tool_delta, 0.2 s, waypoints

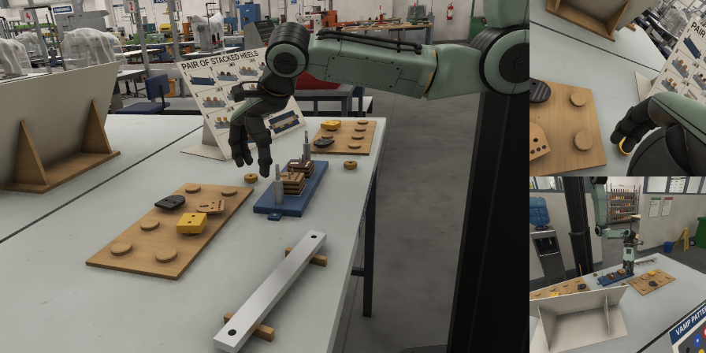R -44 286 785, 1 100 0, -52 0 85, 63, tips 19 15 149, 31 97 150, 9 97 150, -13 48 80. Base. Camera 368, -3 38 93, 100 7 0

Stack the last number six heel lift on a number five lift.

R557500503500501443501t500500500i500500500m500500500r500500499 B501500501
